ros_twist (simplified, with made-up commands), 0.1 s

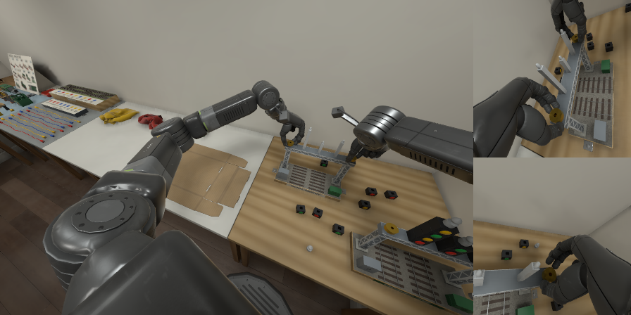R 629 9 167, 5 6 -100, 96 -28 3, 28, tips 16 26 124, 24 69 125, 7 68 125, -10 40 66, -22 39 60. L 573 213 168, -2 -8 -100, -80 60 -3, 23, tips 16 -27 124, 24 -64 125, 6 -65 125, -11 -43 56, -22 -42 51. Base. Head 40 43. Camera 91 56 586, 50 47 -73, 64 -77 -5

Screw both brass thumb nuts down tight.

right_twist: {linear: {x: 0.006, y: -0.003, z: 0.010}, angular: {x: 0.01, y: 0.02, z: 1.53}}
right_gripper: {position: 0.012}
right_thumb: {thumb_x: 0.000, thumb_y: 0.000, thumb_z: 0.000}
right_index: {index_x: 0.000, index_y: 0.000, index_z: 0.000}
right_middle: {middle_x: 0.000, middle_y: 0.000, middle_z: 0.000}
right_ring: {ring_x: 0.000, ring_y: 0.000, ring_z: 0.000}
right_little: {little_x: 0.000, little_y: 0.000, little_z: 0.000}
left_twist: {linear: {x: 0.000, y: 0.000, z: 0.000}, angular: {x: 0.01, y: 0.02, z: 1.59}}
left_gripper: {position: 0.026}
left_thumb: {thumb_x: 0.000, thumb_y: 0.000, thumb_z: 0.000}
left_index: {index_x: 0.000, index_y: 0.000, index_z: 0.000}
left_middle: {middle_x: 0.000, middle_y: 0.000, middle_z: 0.000}
left_ring: {ring_x: 0.000, ring_y: 0.000, ring_z: 0.000}
left_little: {little_x: 0.000, little_y: 0.000, little_z: 0.000}
cmd_vel: {linear: {x: 0.000, y: 0.000}, angular: {z: 0.00}}
head: {pan: 0.00, tilt: 0.00}
